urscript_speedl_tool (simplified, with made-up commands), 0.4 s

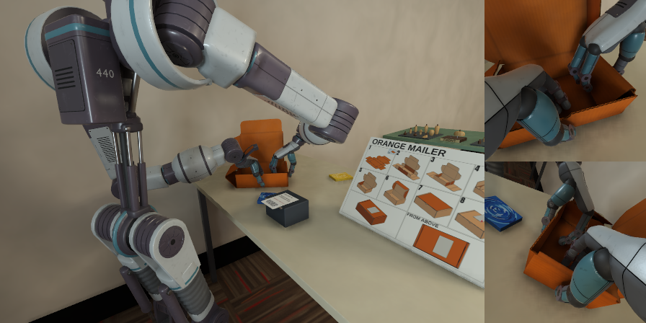R 173 441 1171, -2 100 1, -99 -2 12, 42, tips 22 31 153, 30 93 154, 5 94 154. L 58 452 1127, 42 90 -6, -11 -1 -99, 33, tips 22 -29 154, 30 -82 154, 7 -83 154. Base. Camera 481, -3 29 96, 100 9 0

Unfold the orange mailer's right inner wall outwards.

right: speedl(in_tool([0.000, 0.000, 0.000, 0.00, 0.00, 0.00]), a=5)
right: rq_move(197)
right: set_thumb([0.000, 0.000, 0.000])
right: set_index([0.000, 0.000, 0.000])
right: set_middle([0.000, 0.000, 0.000])
left: speedl(in_tool([0.000, 0.000, 0.000, 0.00, 0.00, 0.00]), a=5)
left: rq_move(245)
left: set_thumb([0.005, -0.041, -0.011])
left: set_index([0.000, 0.024, -0.006])
left: set_middle([-0.001, 0.016, -0.004])
set_base([0.000, 0.000, 0.000])
